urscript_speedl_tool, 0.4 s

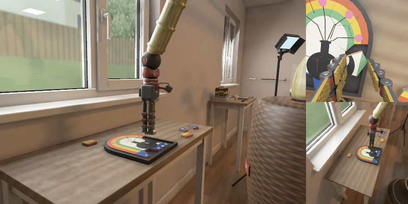R -9 217 852, 0 100 1, 33 -1 94, 43. Camera 289, 0 13 99, 100 -2 0

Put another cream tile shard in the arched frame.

speedl(in_tool([-0.037, -0.076, 0.027, -0.01, 0.00, -0.12]), a=5)
rq_move(182)
